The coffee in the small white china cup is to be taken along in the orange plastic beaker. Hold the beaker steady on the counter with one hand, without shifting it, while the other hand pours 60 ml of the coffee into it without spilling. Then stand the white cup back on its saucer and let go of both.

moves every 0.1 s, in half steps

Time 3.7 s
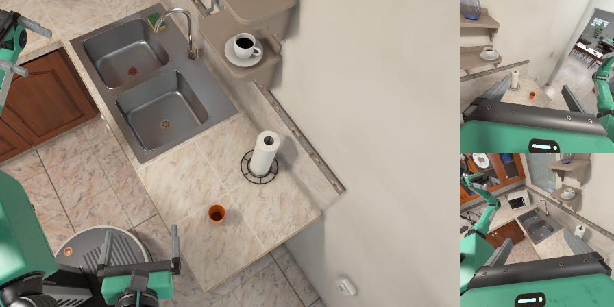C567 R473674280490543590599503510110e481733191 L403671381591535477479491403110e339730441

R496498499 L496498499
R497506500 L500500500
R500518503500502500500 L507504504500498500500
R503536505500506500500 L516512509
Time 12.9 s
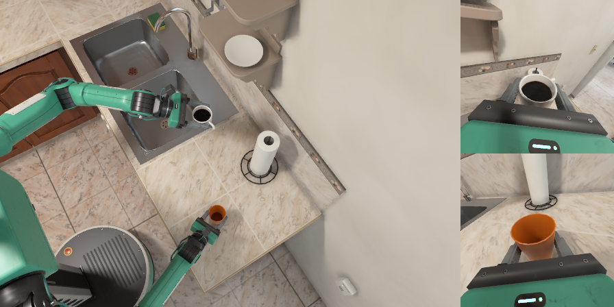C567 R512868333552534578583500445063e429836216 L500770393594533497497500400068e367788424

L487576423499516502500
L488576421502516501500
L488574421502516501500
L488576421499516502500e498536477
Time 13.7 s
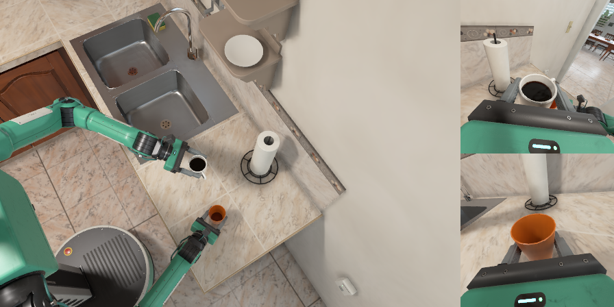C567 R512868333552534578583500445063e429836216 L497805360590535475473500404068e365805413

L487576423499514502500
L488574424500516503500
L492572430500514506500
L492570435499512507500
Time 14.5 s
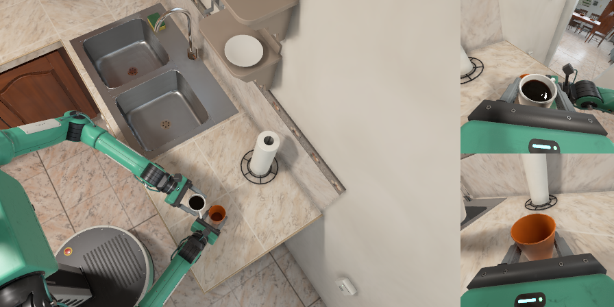C567 R512868333552534578583500445063e429836216 L496836333579547460457495410068e372811403

L509540484505504525500
L506528492505502522500
L505514497504500514500
L503508500502500510500
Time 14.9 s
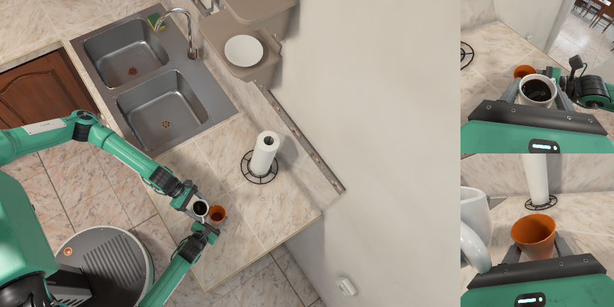C567 R512868333552534578583500445063e429836216 L498844331570559460456491410068e380807401

L498502499
hold
hold
hold
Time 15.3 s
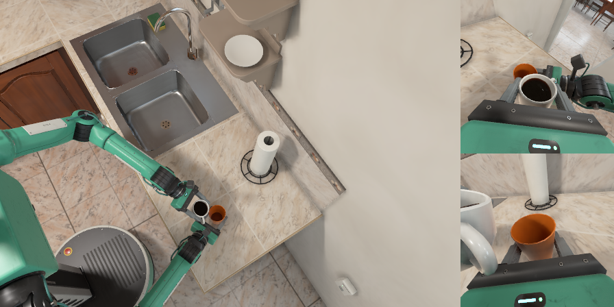C567 R512868333552534578583500445063e429836216 L498844331568561460457490410068e381806401

hold
hold
hold
hold
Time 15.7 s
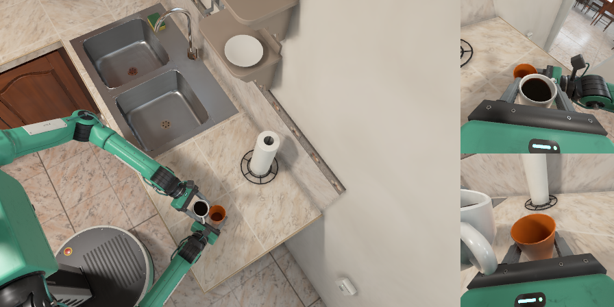C567 R512868333552534578583500445063e429836216 L498844331568561460457490410068e381806401

hold
hold
hold
L503496500502500501500
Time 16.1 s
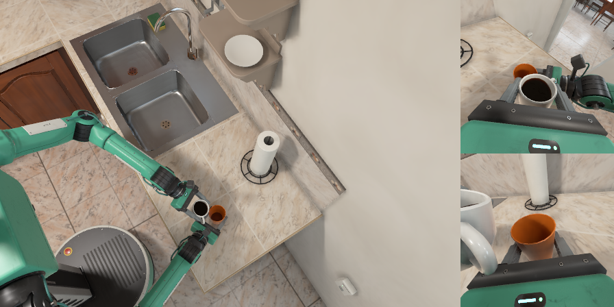C567 R512868333552534578583500445063e429836216 L498844331568561460457490410068e381806401

L510496501502500504500
L517494501502500507500
L523494501502500510500
L527496502501500511500
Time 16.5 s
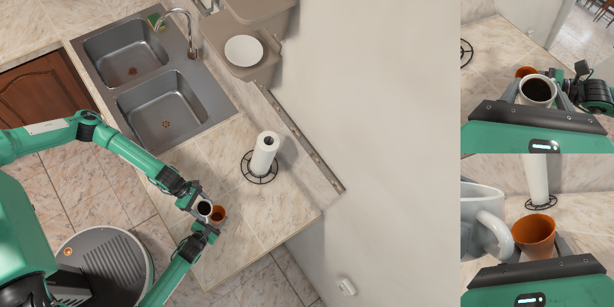C567 R512868333552534578583500445063e429836216 L501844331566564461457490410068e385803400

L528498501502500513500
L527502502504500511500
L524502502504498511500
L513502503504498520500
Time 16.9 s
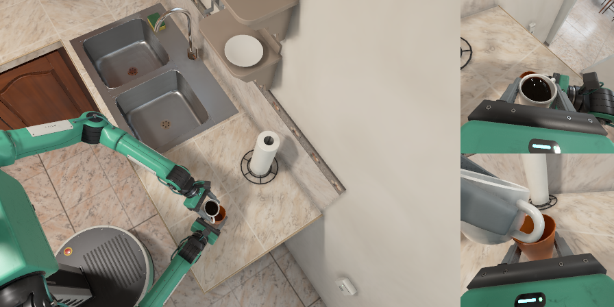C567 R512868333552534578583500445063e429836216 L508845331559571462459487410068e393799395

L502498501505500525500
L492496501505502528500
L485498503507500529500
L486502504507500529500
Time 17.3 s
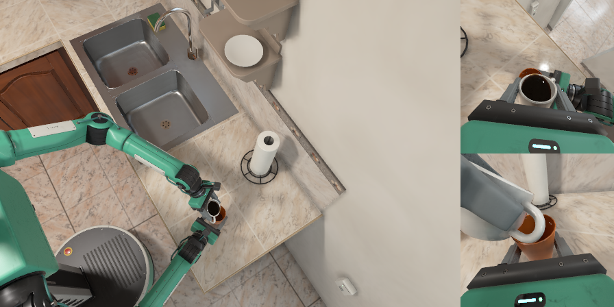C567 R512868333552534578583500445063e429836216 L507845332543583465462482409068e400793392

L492506503507500529500
L496506502507500529500
L497502500507500529500
L497500500507500529500
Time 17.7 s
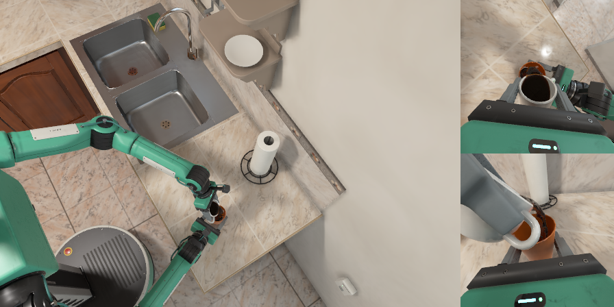C567 R512868333552534578583500445063e429836216 L507847332524592469466478408068e407787384

L500500500505500528500
L501502498505500525500
L503500500506500521500
L503496500504500514500
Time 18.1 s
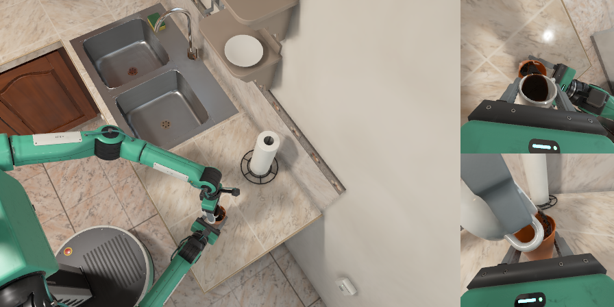C567 R512868333552534578583500445063e429836216 L508847332506596472471475408068e415782372

L503496500502500507500
L503496500
L504496501
L504494501498500490500
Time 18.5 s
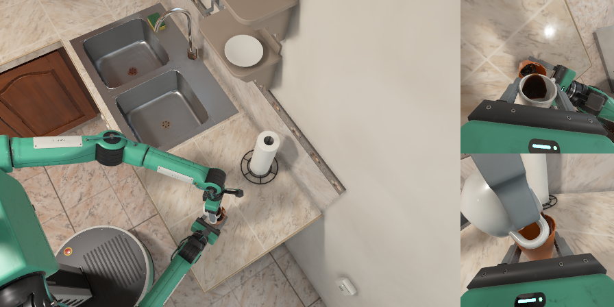C567 R512868333552534578583500445063e429836216 L509847332503596473472475407068e417780367

L500492500496500480500
L496490502495500472500
L496488502493500465500
L494490500491500464500
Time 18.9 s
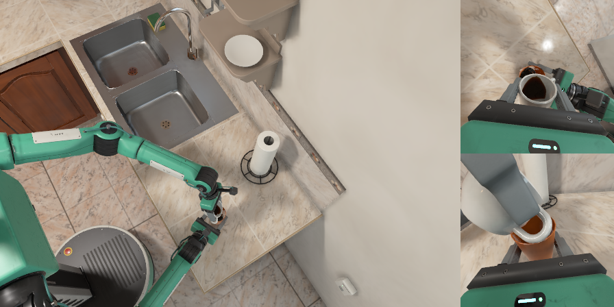C567 R512868333552534578583500445063e429836216 L510846332521593470467478408068e411785380

L496492499491500464500
L496494499493500468500
L496494499494500474500
L496494499496500480500
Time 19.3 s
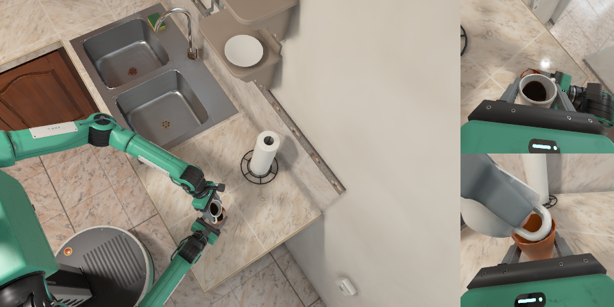C567 R512868333552534578583500445063e429836216 L509845331541585467462482409068e402791390

L497494500496500486500
hold
L496498502
hold
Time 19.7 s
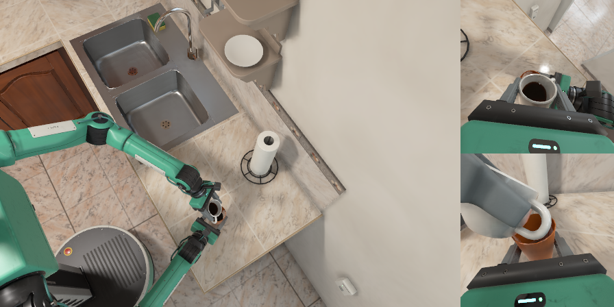C567 R512868333552534578583500445063e429836216 L509845331548581465461483409068e400793392

hold
hold
hold
hold
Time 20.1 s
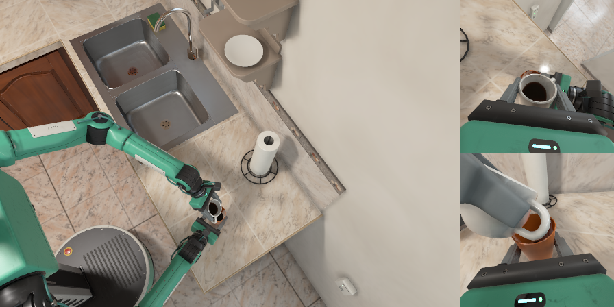C567 R512868333552534578583500445063e429836216 L509845332548581465461483409068e400793392

hold
hold
hold
L496494499498500496500
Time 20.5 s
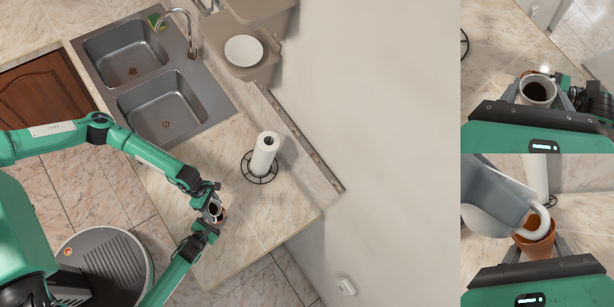C567 R512868333552534578583500445063e429836216 L509845332547581465461483409068e400793392

L494492500498500493500
L490488502496500486500
L486482504496500480500
L483478504495500472500
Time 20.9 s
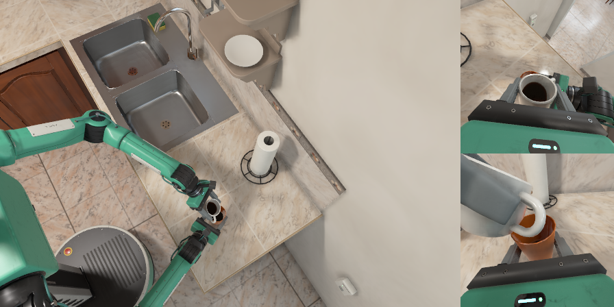C567 R512868333552534578583500445063e429836216 L508843332553576463460485410068e395795396

L480472504493500468500
L478466507493498465500
L478458513493498462500
L481448526493496462500
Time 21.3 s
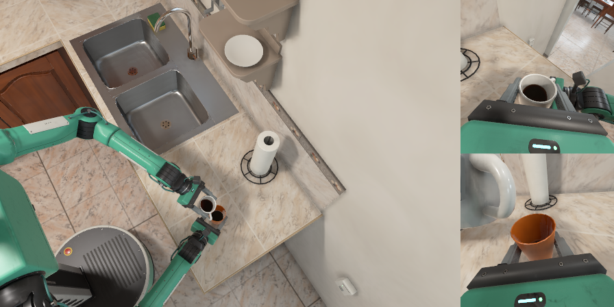C567 R512868333552534578583500445063e429836216 L505837333570560461457491410068e384802402

L482434540493492465500
L486424554496490473500
L492418564497488482500e467498530
L499416572499486489500e480482533
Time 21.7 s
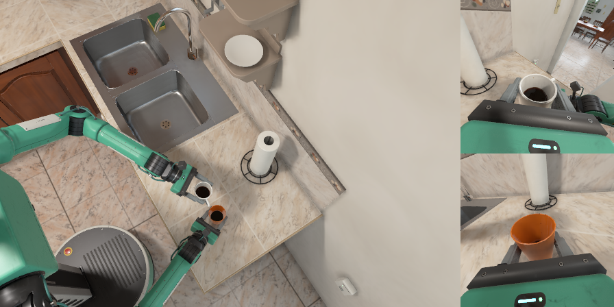C567 R512868333552534578583499445063e429836216 L502821344585540465463498407068e373806408

L503418576500484494500e487474531
L503416576500484497500e492470530
L503418576500484497500e495468530
L502420578501484498500e497466529
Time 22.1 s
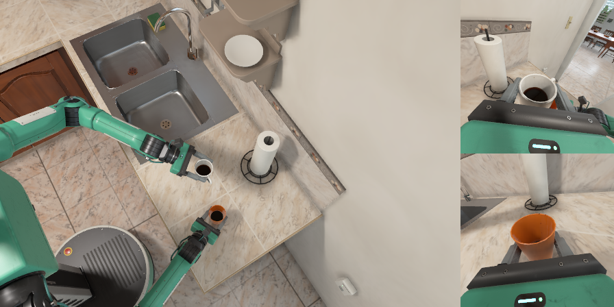C567 R512869333552534578583499445063e429837216 L502803361590537475474499403068e370800415

L502416575501484498500e498462527
L502416575500484497500e499462526
L503418576500484497500e500462524
L502418578501484498500e502458525
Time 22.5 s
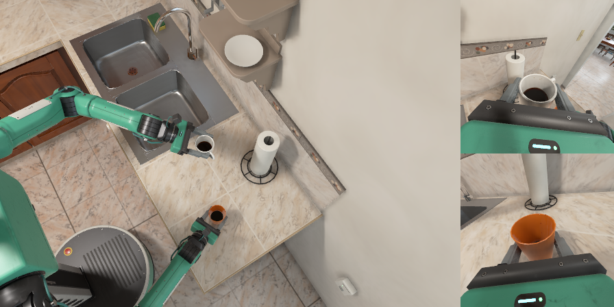C567 R512869333552534578583499445063e429836216 L503786378592536486485499401068e369792420

L502416575501484498500e503456524
L502416575501484498500e504456520
L502416575500484497500e506456518
L502418575500484497500
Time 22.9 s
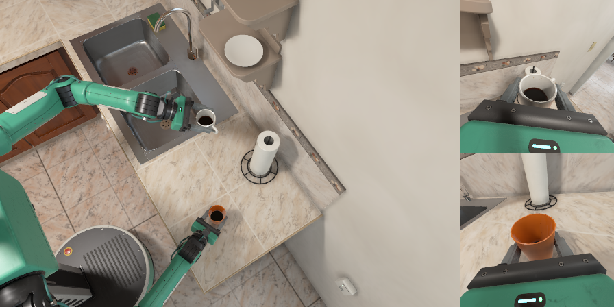C567 R512869333552534578583499445063e429836216 L504768394594535497497499400068e370783425

L500416577501484498500
L502414575501484498500
L502414575500484497500
L502416575503484497500
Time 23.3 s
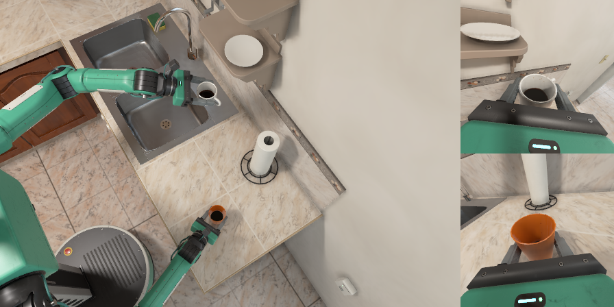C567 R512869333552534578583499445063e429836216 L504752409594534507508500400068e371773428

L501418572503484497500
L504420572500484497500
L508424570500486497500
L517428567501488498500
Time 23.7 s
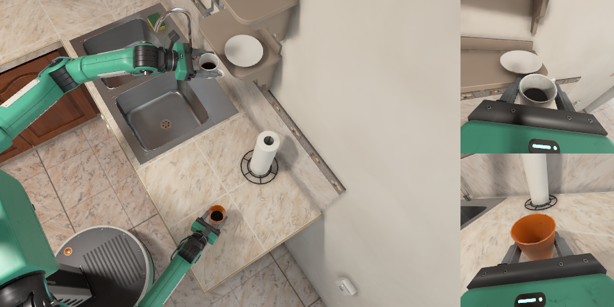C567 R512869333552534578583499445063e429837216 L505733427593532519520500402068e374763429

L528436563501488498500
L545458549501490498500
L560480535
L569496524
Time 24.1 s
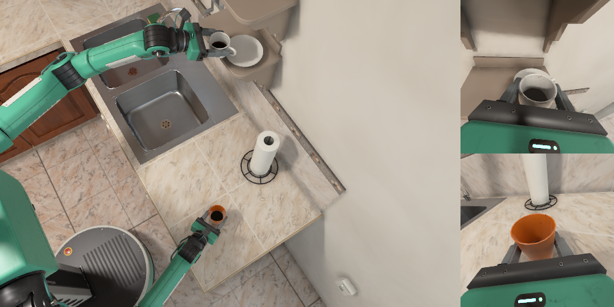C567 R512869333552534578583499445063e429837216 L513724438592531524526500403068e384754425

L571502519
L568506516
L559504514
L542502509501498498500
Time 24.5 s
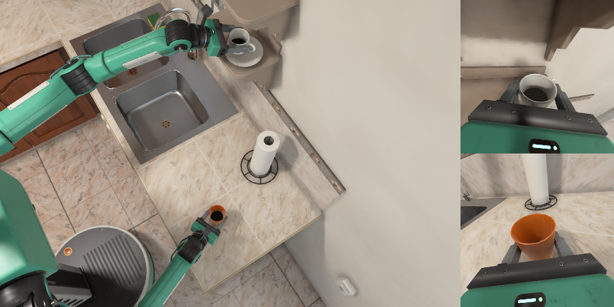C567 R512869333552534578583500445063e429837216 L530725443592531524526500403068e395748416

L527500505
hold
hold
L496498499
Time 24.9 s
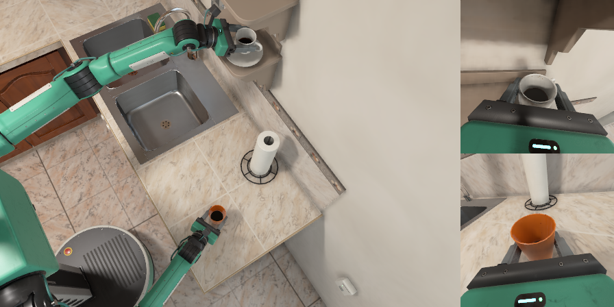C567 R512868333552534578583500445063e429837216 L534726444592531525526500404068e399746412

hold
hold
L495502496
L495506496
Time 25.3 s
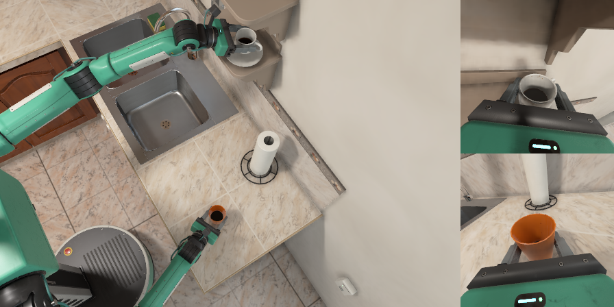C567 R512868333552534578583500445063e429837216 L534726444592531525526500404068e399746412

L497510497
L497510497
L497508497
L496506499
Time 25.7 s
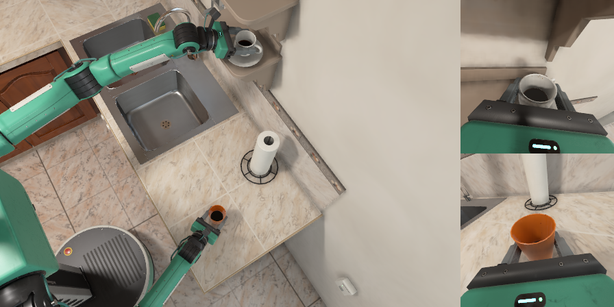C567 R512869333552534578583499445063e429837216 L534728444592531525527500404068e398748413

L496504499
L497504497
L495502496
L495502496
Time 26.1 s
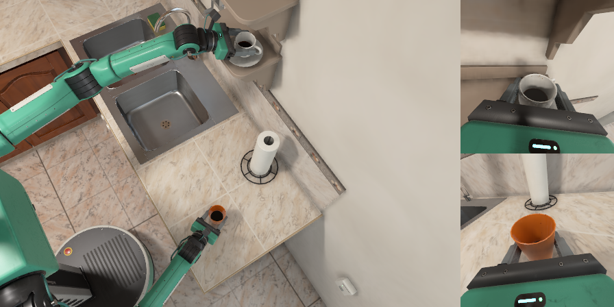C567 R512869333552534578583499445063e429837216 L534730444592531525527500404068e398749413

L497502497
L497502497
L497504497
L496504499
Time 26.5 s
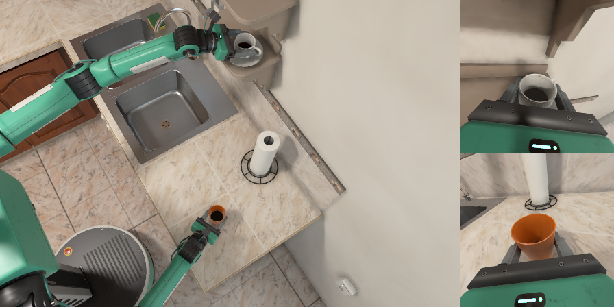C567 R512869333552534578583499445063e429837216 L534731444592531525527500404068e398750413

L497502497
L497504497
R498498499500500500500 L497498497
hold
